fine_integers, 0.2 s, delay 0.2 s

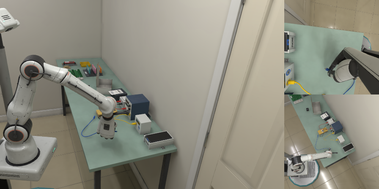R 528 250 86, 7 81 -58, -12 -57 -81, 0, tips 21 62 175, 22 84 177, 9 64 89, -14 61 80, -31 59 73. Base. Camera 654 -966 962, 3 90 -44, 100 1 9
52787,24999,8594,-21809,1708,-100,0,2082,6245,17524,2235,8408,17713,896,6381,8933,-1404,6086,7978,-3090,5929,7259,0,0,0

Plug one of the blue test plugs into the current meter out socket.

57839,29060,7947,-19918,-522,1390,0,2782,9744,15824,2936,4815,16098,886,6407,8964,-1420,6105,7933,-3066,5913,7276,-6,4,-1
